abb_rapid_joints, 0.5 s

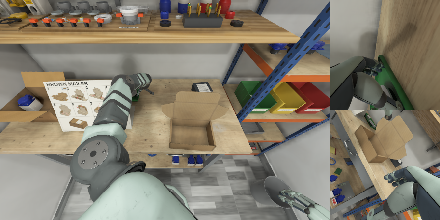R joints 151 105 42 129 62 -22 -114, 357 -270 1059, 12 19 -97, 44 87 23, 81, tips 12 -9 104, 17 85 106, 3 88 105, -11 89 102. L joints 91 49 37 46 44 15 -47, 492 670 914, -32 41 -86, -74 -68 -5, 81, tips 11 11 103, 18 -90 104, 3 -90 105, -10 -90 102. Torso joints 823. Base. Head 41 52. Camera 110 49 1550, 47 41 -78, 66 -75 0
T_ROB_R: MoveAbsJ [150.6,104.6,42.2,129.2,62.2,-21.5,-114.5], vmax, fine, tool0;
T_ROB_R: g_MoveTo 80.6;
T_ROB_R: Set_thumb [12.2,-9.2,103.7];
T_ROB_R: Set_index [17.3,84.8,105.6];
T_ROB_R: Set_middle [3.2,88.2,105.3];
T_ROB_R: Set_ring [-10.6,88.8,102.4];
T_ROB_L: MoveAbsJ [91.2,49.4,36.8,46.4,43.9,15.3,-46.6], vmax, fine, tool0;
T_ROB_L: g_MoveTo 80.6;
T_ROB_L: Set_thumb [11.3,11.2,102.9];
T_ROB_L: Set_index [18.0,-89.8,104.0];
T_ROB_L: Set_middle [3.4,-90.4,104.6];
T_ROB_L: Set_ring [-10.1,-90.4,102.3];
Set_torso [823.1];
Set_base [0.0,0.0,0.0];
Set_head [41.2,51.6];

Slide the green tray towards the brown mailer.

T_ROB_R: MoveAbsJ [150.6,104.3,41.9,129.1,61.9,-21.6,-114.4], vmax, fine, tool0;
T_ROB_R: g_MoveTo 80.4;
T_ROB_R: Set_thumb [12.4,-8.5,103.7];
T_ROB_R: Set_index [17.4,88.3,104.2];
T_ROB_R: Set_ring [-10.7,89.1,102.5];
T_ROB_L: MoveAbsJ [90.7,48.0,37.9,45.8,44.4,14.4,-45.3], vmax, fine, tool0;
T_ROB_L: Set_thumb [14.6,10.7,103.1];
T_ROB_L: Set_index [18.1,-89.8,103.8];
T_ROB_L: Set_middle [3.3,-90.7,104.8];
Set_base [0.0,-0.1,0.0];
